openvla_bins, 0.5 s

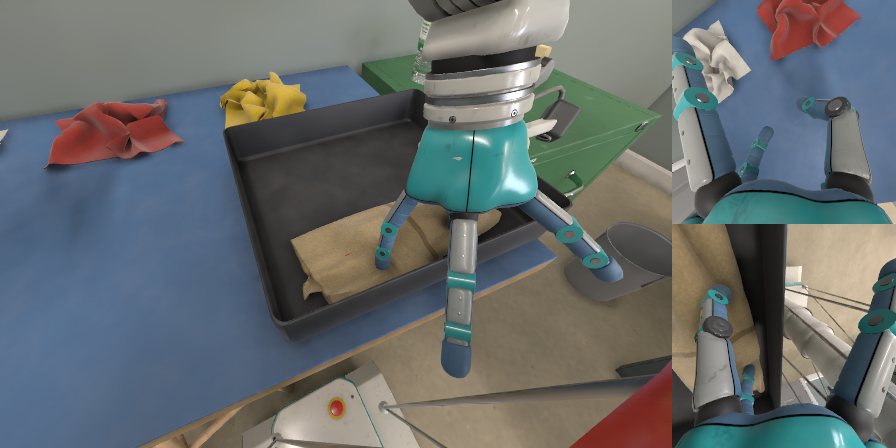R 107 38 229, 15 84 52, -36 54 -76, 126, tips 0 -73 123, 98 0 106, 0 99 106, -65 0 126. L -376 -92 194, -20 21 96, 75 -59 28, 40, tips 0 27 123, 96 0 108, 0 -27 123, -96 0 108. Base. Head -26 52. Camera 253, 0 -62 -78

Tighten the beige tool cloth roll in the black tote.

128 128 128 128 128 128 255 128 128 128 128 128 128 128 128 128 124 128 127 128 128 128 128 128 128 82 128 128 128 128 128 128 128 128 128 128 128 128 128 128 128 128 128
